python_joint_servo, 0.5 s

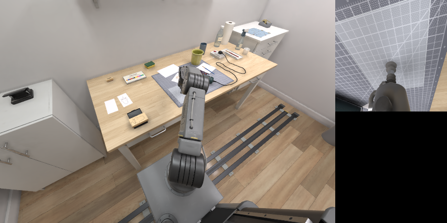R joints 43 62 14 60 -14 60 -29, 565 -369 763, 0 0 -100, 0 100 0, 40. Torso joints 391. Base. Camera 4 112 1440, 53 -32 -79, -52 -85 0
arm.servo_j([0.752, 1.081, 0.240, 1.040, -0.245, 1.046, -0.513])
arm.gripper.move(0.040)
torso.move(0.391)
base.move(0.000, 0.000, 0.000)

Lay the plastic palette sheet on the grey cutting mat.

arm.servo_j([0.755, 1.035, 0.243, 1.054, -0.238, 1.077, -0.515])
